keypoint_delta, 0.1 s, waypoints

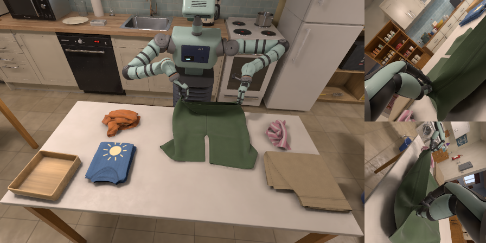R 20 668 884, -2 95 -30, 91 -10 -39, 0, tips 13 33 105, 18 44 105, 5 45 105. L 344 666 859, -12 92 -38, 27 40 88, 0, tips 13 -39 102, 19 -47 106, 2 -44 104. Base. Camera 1610, 2 70 72, 100 -2 0

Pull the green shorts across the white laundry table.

R499526504502502507502502507t505535479i497478488m500488493 L500529511500497492501496492t504474484i497524487m502509495 B500500500
